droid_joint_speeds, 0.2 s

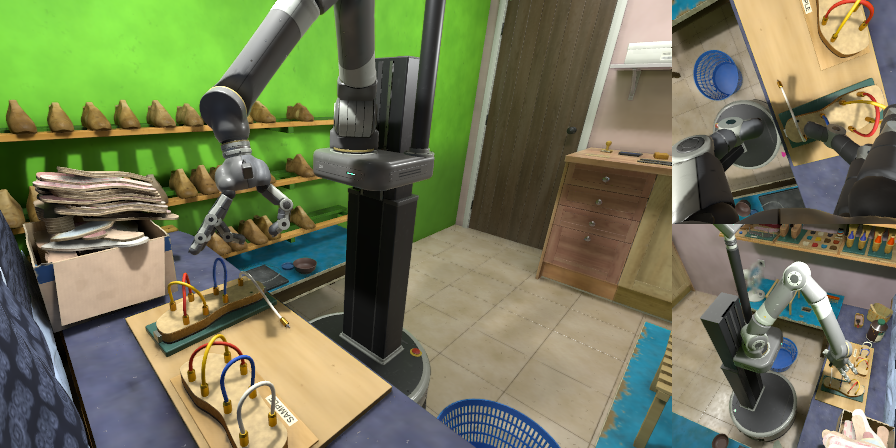R joints -44 31 -45 124 43 58 -32, 494 129 201, -1 32 -95, 90 -40 -14, 50, tips 0 -38 159, 30 125 157, 0 36 161, -30 122 159. Torso joints 798. Base. Camera 861 732 498, -66 -66 -36, -71 70 3

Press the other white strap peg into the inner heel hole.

[0.16, 0.11, 0.41, -0.07, 0.02, -0.34, -0.98, 0.67, 0.000, 0.000, 0.000, 0.000, 0.000, 0.000, 0.000, 0.000, 0.000, 0.000, 0.000, 0.000, 0.000, 0.000, 0.000, 0.00]
